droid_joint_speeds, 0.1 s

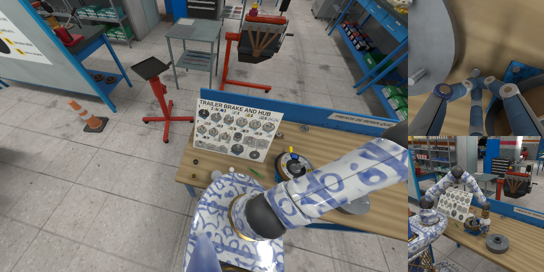R joints 49 42 -8 106 9 32 -140, 319 -375 872, 0 -1 -100, 22 98 -1, 0, tips 0 -6 147, 7 4 147, -6 4 148. Torso joints 589. Base. Head 14 59. Camera 6 168 1599, 50 13 -85, 25 -97 0

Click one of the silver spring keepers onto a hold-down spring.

[0.03, 0.14, 0.04, -0.02, 0.01, -0.12, -0.01, 1.00, 0.000, 0.000, 0.000, 0.000, 0.000, 0.000, 0.000, 0.000, 0.000, 0.000, 0.000, 0.000, 0.00, 0.00, 0.00]
